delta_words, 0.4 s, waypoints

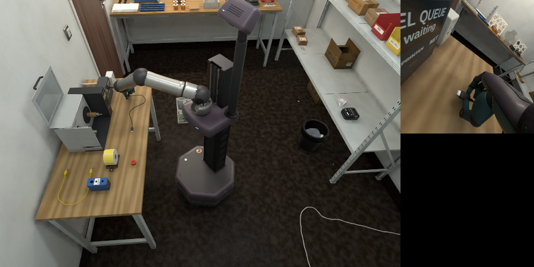R -548 1279 1413, 3 100 3, 8 -3 100, 6, tips 18 30 107, 19 58 108, 7 44 67, -10 42 60, -21 41 54. Base. Camera 2115, 0 77 63, 100 0 0

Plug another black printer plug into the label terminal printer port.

R right 1 down 17 away 1 tipaway 1 cw 10 tipleft 3 close 3t500501499i501496498m500500500r500500499l500500500
